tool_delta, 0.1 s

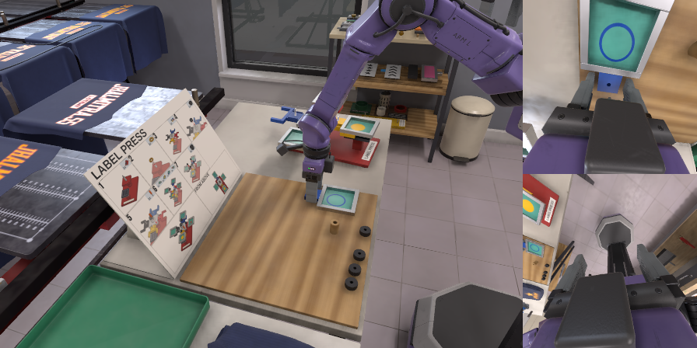R 616 303 1061, 0 100 0, 94 0 35, 94. L 120 663 821, 0 100 0, -32 0 -95, 54. Base. Camera 693, -2 59 81, 100 4 0

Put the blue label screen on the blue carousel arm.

R500500500 L500499504500500500500 B500500500
